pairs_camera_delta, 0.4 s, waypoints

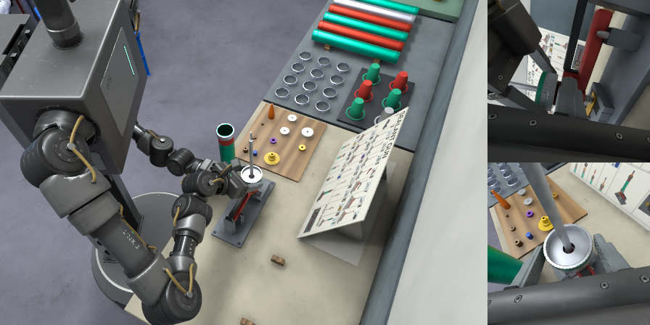R 20 43 1189, 66 -9 74, 61 64 -47, 73. L -21 75 1211, 89 36 -28, 2 58 82, 0. Base. Camera 1109, -2 -58 -82

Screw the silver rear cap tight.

R: position x=+3 y=+0 z=+2 rotation rx=-1.0 ry=-19.3 rz=-27.3 | L: position x=+0 y=+0 z=+0 | base forward=+0 left=+0 turn_left=+0.0
